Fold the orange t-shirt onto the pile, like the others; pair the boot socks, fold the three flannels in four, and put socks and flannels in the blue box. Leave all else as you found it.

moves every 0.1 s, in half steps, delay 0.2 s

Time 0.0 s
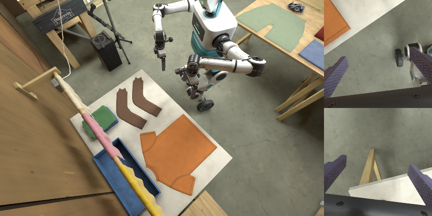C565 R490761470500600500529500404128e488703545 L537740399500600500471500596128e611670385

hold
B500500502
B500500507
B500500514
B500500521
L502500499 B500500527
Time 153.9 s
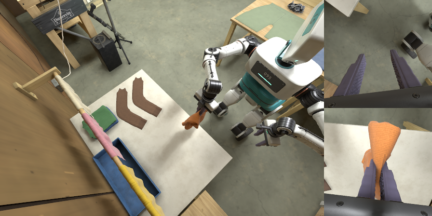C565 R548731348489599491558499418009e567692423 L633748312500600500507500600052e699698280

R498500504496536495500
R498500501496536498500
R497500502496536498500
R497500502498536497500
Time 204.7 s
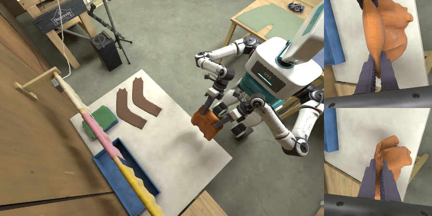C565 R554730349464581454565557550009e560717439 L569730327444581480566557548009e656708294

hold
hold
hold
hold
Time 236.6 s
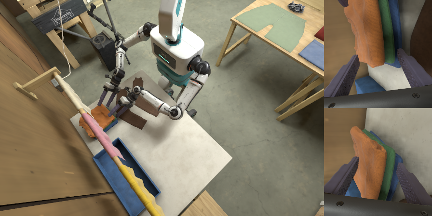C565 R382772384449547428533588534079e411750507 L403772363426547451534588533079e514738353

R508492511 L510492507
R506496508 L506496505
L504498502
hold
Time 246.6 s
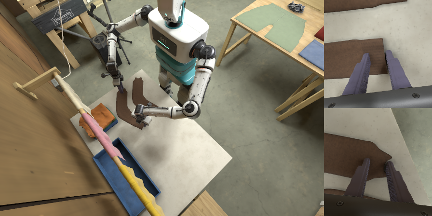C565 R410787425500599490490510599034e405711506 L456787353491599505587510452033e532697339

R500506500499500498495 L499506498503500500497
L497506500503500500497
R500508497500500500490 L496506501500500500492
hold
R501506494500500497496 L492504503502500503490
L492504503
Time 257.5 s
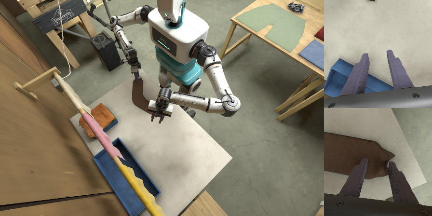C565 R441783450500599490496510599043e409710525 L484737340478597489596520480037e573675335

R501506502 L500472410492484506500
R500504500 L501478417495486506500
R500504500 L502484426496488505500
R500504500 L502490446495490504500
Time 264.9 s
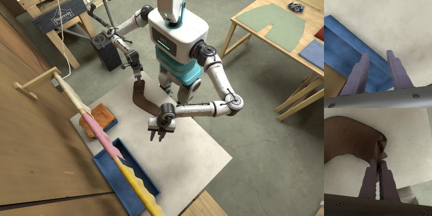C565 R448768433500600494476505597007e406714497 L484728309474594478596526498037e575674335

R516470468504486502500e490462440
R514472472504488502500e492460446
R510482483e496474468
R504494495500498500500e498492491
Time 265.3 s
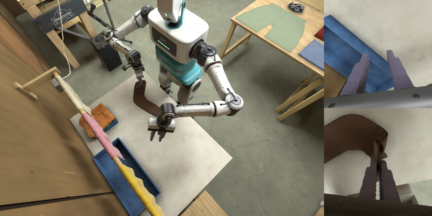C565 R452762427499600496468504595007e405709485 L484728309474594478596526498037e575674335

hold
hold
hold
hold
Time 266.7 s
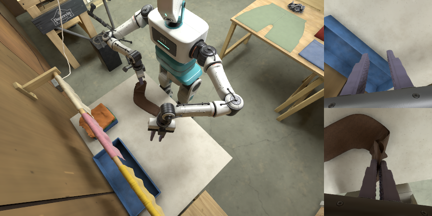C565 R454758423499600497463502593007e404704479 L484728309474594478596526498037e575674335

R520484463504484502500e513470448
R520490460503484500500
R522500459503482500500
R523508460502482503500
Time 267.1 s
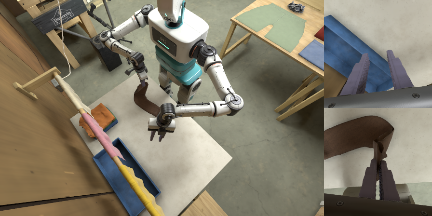C565 R458753415497600499451500587007e406695467 L484728309474594478596526498037e575674335

R521514462502484503500
R520518463501484502500
R518522464503484500495
R518524464503486500500
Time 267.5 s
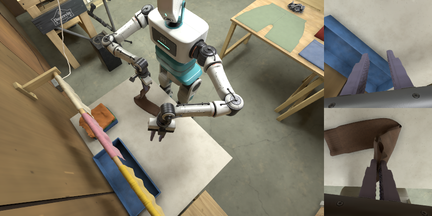C565 R463754406496600501441496580007e412694457 L484728309474594478596526498037e575674335

R519526466501486502500
R519530468501486502500
R518530467501486502500
R516530468501486502500
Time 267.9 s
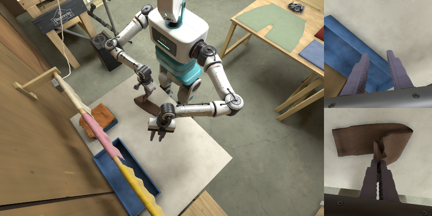C565 R467759399494600503432494573005e418696450 L484728309474594478596526498037e575674335

R516530471501488502500
R516532471501488502500
R516534471501488502500
R516534471501488502500
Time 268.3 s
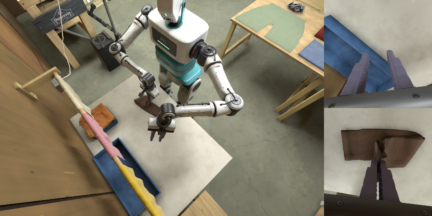C565 R471766392493600504425492566005e424698444 L484728309474594478596526498037e575674335

R514534472501488502500
R514532472501488502500
R514530475501488502500
R510528480501490502500e529518489
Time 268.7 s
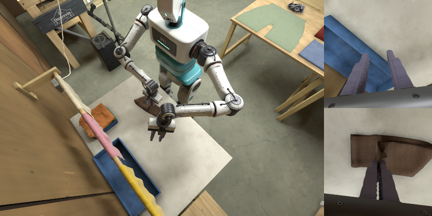C565 R474773386491599506420489558005e432700439 L484728309474594478596526498037e575674335

R508520487
R504512492500496500500
R502504496
hold
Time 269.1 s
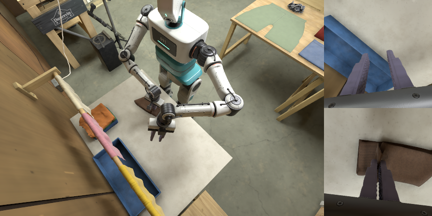C565 R476779381490599507416488553005e438703436 L484728309474594478596526498037e575674335

hold
hold
hold
R503498498500500500510
R506498495500500500517
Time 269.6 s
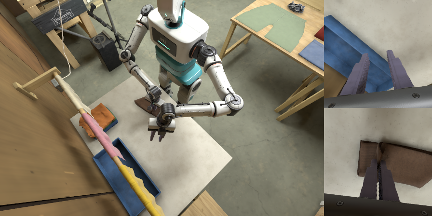C565 R477780381490599506415488552005e438703436 L484728309474594478596526498037e575674335

R508498494498500497500
R509498496496500495516
R509498496
R510500493499500498500
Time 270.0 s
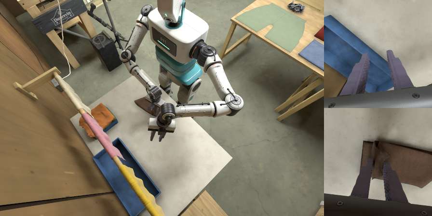C565 R478780380491599506415489552022e439703435 L484728309474594478596526498037e575674335

R511500492496500495500
R516498491497500492500
R516498491497500492500
R517500490494500492500
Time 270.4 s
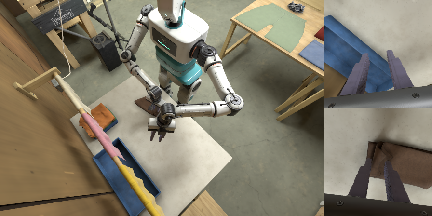C565 R481779378494600503415493552027e439704435 L484728309474594478596526498037e575674335

R517500490494500492500
R517498490494500492500
R517498490494500492500
R516500491497500492500
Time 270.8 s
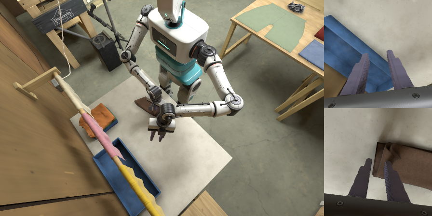C565 R484779376499600500415499552027e439705436 L484728309474594478596526498037e575674335

R510500493
R503500498499500498500
R500500500
hold
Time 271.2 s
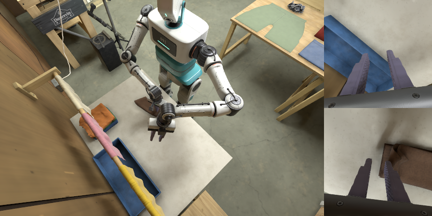C565 R487779374504600498415505552027e440706436 L484728309474594478596526498037e575674335

R500498500
R496490501500504503500 L497494502498498501500
R490476503499506506503 L490484507500494503500
R478454504499510508500 L484470515500492507500
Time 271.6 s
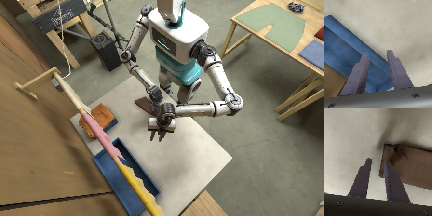C565 R487779374504600497415505553027e439706436 L484728309474594478596526498037e575674335

R468436507497516512504 L477460520502490509500
R462432509494522512500 L473454520500488510500
R456436508492524509503 L470452520500486510503
R454438509489526506500 L470456520502486509500
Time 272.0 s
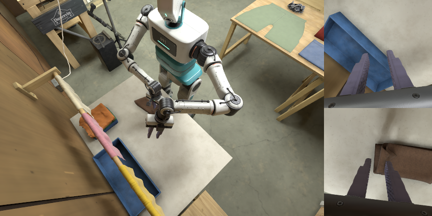C565 R482768375496600495421501561031e436701436 L480721312470593477595531505037e574673335

R452440509486528505500 L470456520502488509500
R447444512485530504500 L470456520500488510500
R445444513486530501504 L470458520500486510500
R442446513486530501500 L467458519500486510500
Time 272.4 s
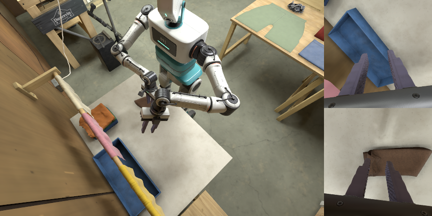C565 R471754377490599486435504576032e427696440 L473711317466590474591538514040e569670334

R440448513484530502500 L466460518500488510500
R439450515484530502500 L466462518500488510500e473478500
R438448517485530504503 L467460519500488510504
R436450515485530504500 L466462521502488509500
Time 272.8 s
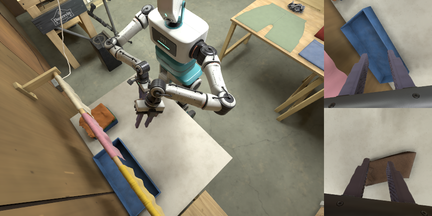C565 R458742380485596477454514587036e418692448 L466702321462588470586545523040e563667334

R435452513484530502500 L464462519502488509500
R434450512486532501500e470470537 L463464517500486510500
R435450513487530502503e470446537 L464464519500486510500
R437450512485530504500e475454536 L464464519500488510500
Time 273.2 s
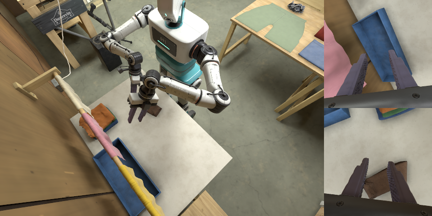C565 R444731384478593469475525593039e410688457 L459693325459585467580551531044e556662334

R437450512484530502500 L463464517500488510500
R436450508484530502500 L462466519499490508500
R438450507484530502503 L462468519498494507503
R439448505484530502500e489458528 L460466520500496507500
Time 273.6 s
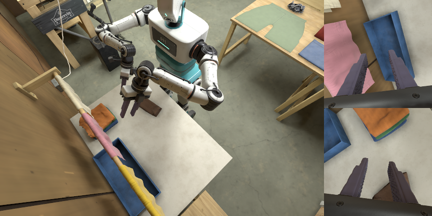C565 R430720386469588465496536593042e405680465 L451685329457582463573556539044e548658335

R442444503485530504500e491450524 L458464521500496507500
R444442502484528502500 L458464521498496507500
R446442501484526499500 L456464521498496507500
R446436498486522498500 L454464522500496507500
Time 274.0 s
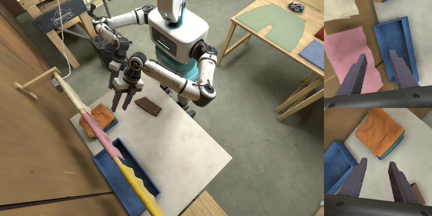C565 R417708387459583463516547587045e402672471 L442678334454580461569560541047e539654338

R447428499486518498503 L454466522499496506500
R447422499486516498500 L454466519498496507500
R449420498486514498500 L453466520499496508500e463476527
R449418498486516498500 L452468519499496508500
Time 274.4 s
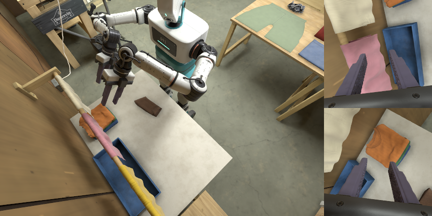C565 R405693387455580460530556577045e401667474 L432670338452577459565563543047e530649343

R449420498485516496500 L452472516498496507500
R449422495485516496500 L452476516498496507500
R448428491484516499500 L452478513499496508503
R450436487484516499500 L453482510499496508500
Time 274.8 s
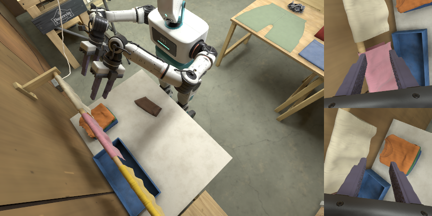C565 R395678387453577458539562568048e402661476 L422664342450575457560566544047e521645349

R452446483486516498503 L454486509499496506500
R454458479486516498500e510478490 L453492507499498506500
R455472473486514498500 L454500505499498506500
R460494470489510498500 L459512498
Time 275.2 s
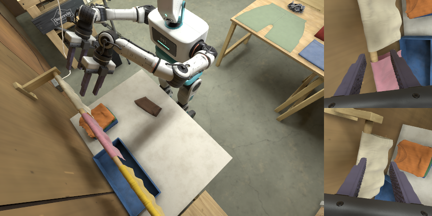C565 R383662384449573456549568554048e404656474 L411660345448572454555570546050e513643356

R463512470493506500500 L464518495
R472518479 L474516495
R484516485 L483510498
L493504498
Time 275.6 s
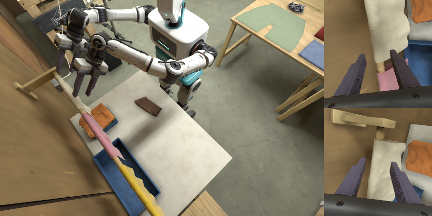C565 R375661378447571454554570547051e405655471 L403662344447571454554571546050e506644361

R499502498 L499502498
hold
hold
R492512499 L492510499500500500503
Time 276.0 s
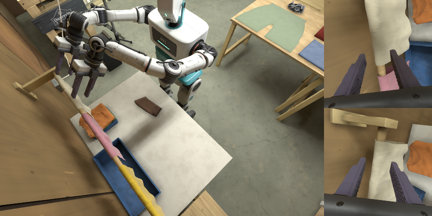C565 R373663376446571454553571546051e405656470 L401663344447571454554571546050e505645362

R484524495 L483522498
R480532490 L478530491
R479532486 L479532486
R481528484 L481530484
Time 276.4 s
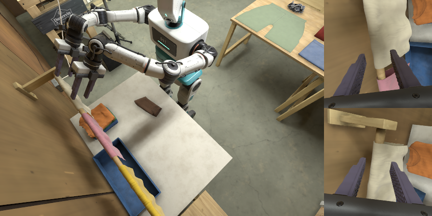C565 R371667376446571454553571546051e405658471 L398666343447571454554571546053e503646362

R482526483 L481526484
R484524485 L481524484
R482522486 L485522486
R486516488 L487516490
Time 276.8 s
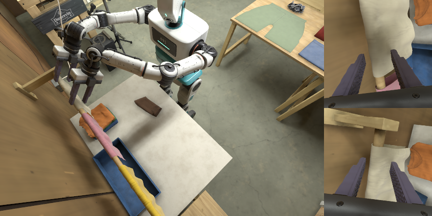C565 R367673372446571454553571546051e404661469 L394673340447571454554571546053e501650363

R490512490 L490512490500500500497
R495508494 L494508495
R496506498 L496504498
hold
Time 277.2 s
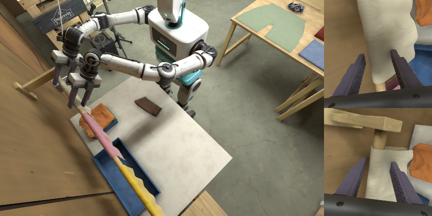C565 R364676370446571454553571546051e405663468 L392676337447571454554571546053e499652364

L500500500
hold
hold
hold
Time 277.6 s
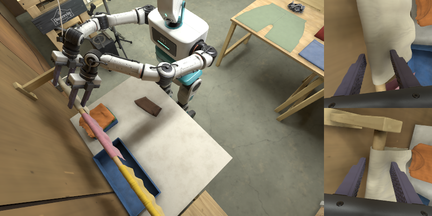C565 R364677370446571454553571546051e405663467 L391677337447571454554571546050e498653365

hold
hold
R500500500499500498497 L500500500500500500497
L502502499
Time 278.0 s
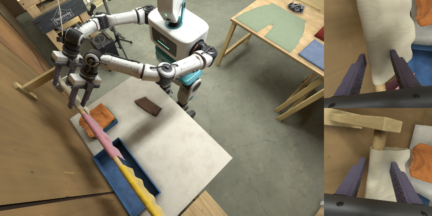C565 R364677370446571454553571546051e405663468 L391677337447571454554571546050e498653364

R500500500
L500500500501500502497
R500500500500500500497
L500500500500500500497
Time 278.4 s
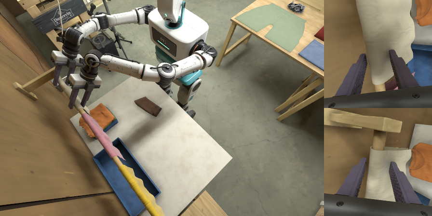C565 R364677370447571454554571546048e405663468 L391677337447571454554571546044e499653364

R500500500500500500497
L500500500500500500497
R500500500500500500497 L500500500
L500500500500500500497
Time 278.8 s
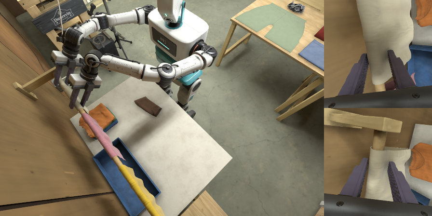C565 R364677370447571453554571546042e405663468 L391677337446571454553571546041e499653364

R500500500500500500497
L500500500500500500497
R500500500500500500497
L500502500500500500497
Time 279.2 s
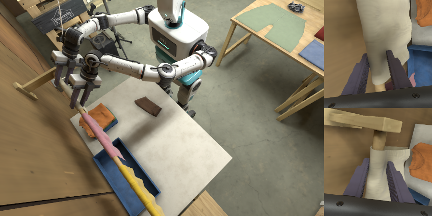C565 R364677370447571454554571546036e405663468 L391677337446571454553571546033e499653364

R502500499502500499497
L501502502500500500497
R503502500500500500497
R501502502 L502504503499500498497
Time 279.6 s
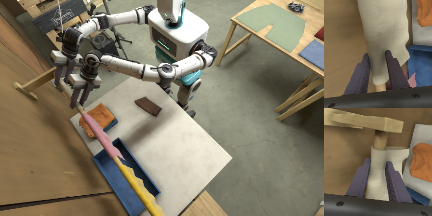C565 R363676369447571454554571546031e405663467 L391676337446570454553571546031e499653364

R501504502502500499497
R504502502502500499500 L504504505500500497497
R506502505502500499497 L508504507e502492499
R508500507 L510502510502500496497
